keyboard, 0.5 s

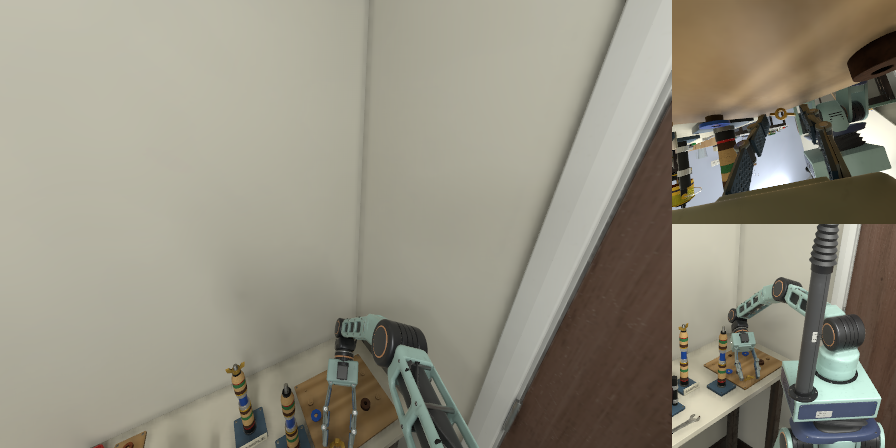R 7 778 352, -10 48 -87, 99 0 -12, 56. Base. Camera 800, 0 38 93, 100 0 0

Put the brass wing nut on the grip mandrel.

> a1 r5 s1 i6 l1
